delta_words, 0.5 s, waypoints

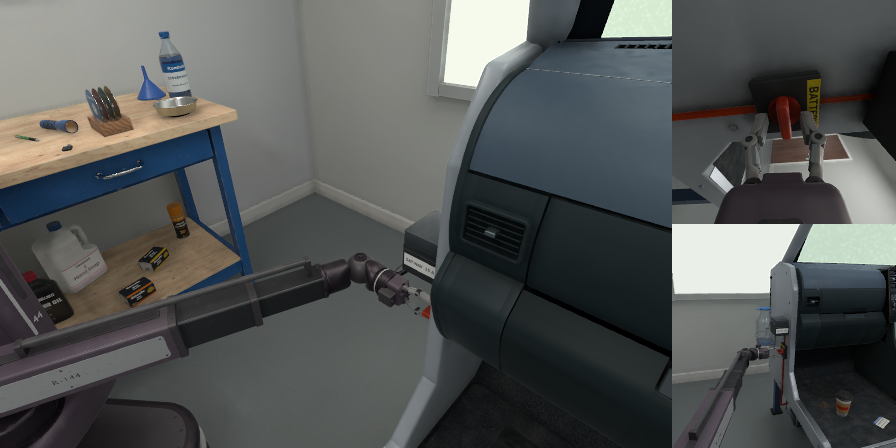R 164 584 564, 70 0 -72, -5 -100 -5, 36. Camera 1270, -3 54 84, 100 5 0

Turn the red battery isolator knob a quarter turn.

R left 41 away 42 tipaway 0
